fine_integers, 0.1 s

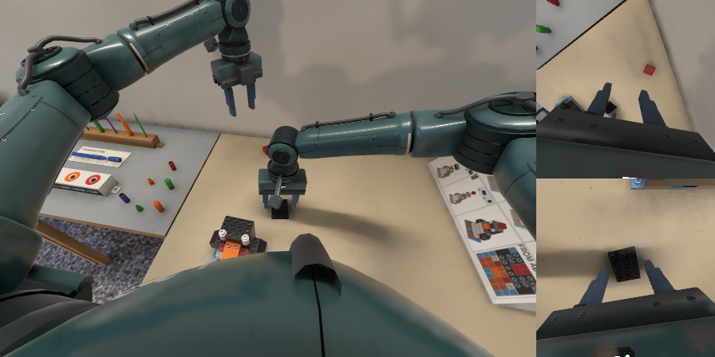R 410 33 30, 0 0 -100, -17 98 0, 65. L 581 167 210, -1 -2 -100, 72 -69 1, 49. Base. Head 10 50. Camera 105 13 499, 63 11 -77, 17 -99 0
40967,3259,3037,2729,-31292,-25,6462,58116,16688,20985,28775,12291,-213,4860,0,0,0,1720,8710

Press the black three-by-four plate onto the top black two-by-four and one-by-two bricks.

40966,3259,1737,2726,-31298,-30,6462,58127,16695,20973,28775,12289,-211,4860,-8,2,1,1714,8708
